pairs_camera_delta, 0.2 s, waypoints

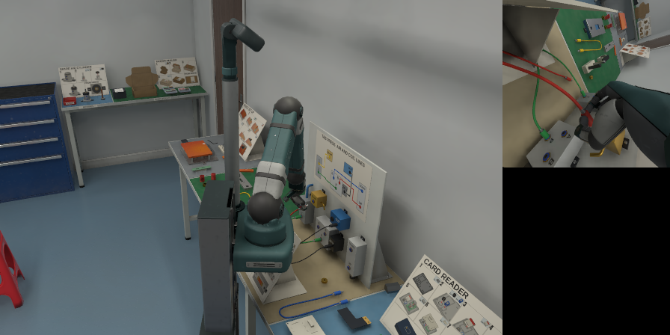R 230 186 1918, 49 80 34, -34 -18 92, 2, tips 19 35 106, 19 58 107, 7 46 62. Base. Camera 2063, 0 -90 -44

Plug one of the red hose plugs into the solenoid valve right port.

position x=-2 y=+32 z=+27 rotation rx=-4.9 ry=-3.0 rz=-1.3 grip=-2 thumb thumb_x=+2 thumb_y=+21 thumb_z=-13 index index_x=+4 index_y=-20 index_z=-14 middle middle_x=+0 middle_y=+0 middle_z=-2 | base forward=+0 left=+0 turn_left=+0.0
